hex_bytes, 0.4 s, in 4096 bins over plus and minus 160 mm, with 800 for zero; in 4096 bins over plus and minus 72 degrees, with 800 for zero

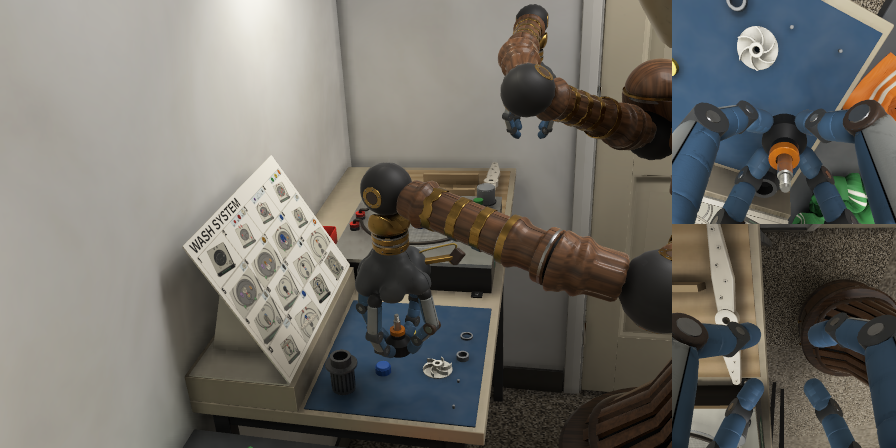R 461 631 1833, 0 100 0, 49 0 -87, 68, tips 0 -43 179, 44 1 178, 0 44 179, -44 0 179. L 39 709 1020, 1 100 1, 80 0 -60, 37, tips 0 28 178, 28 0 179, 0 -28 178, -29 1 178. Camera 1679, -4 43 90, 100 10 0

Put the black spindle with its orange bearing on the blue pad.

801800800800800800A6A8008008008008008008008008008008008006DB89CB02804803963E2E800800800800800800800800800800800800
